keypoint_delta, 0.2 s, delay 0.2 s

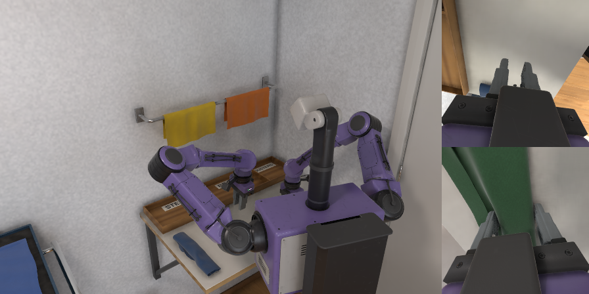R 271 985 1326, 0 100 0, -57 0 82, 61. L 46 859 1203, -8 99 11, 57 14 -81, 24. Base. Camera 1001, -1 45 89, 100 3 0

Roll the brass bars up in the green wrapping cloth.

R500500500495500509506500492 L500500500 B500500500
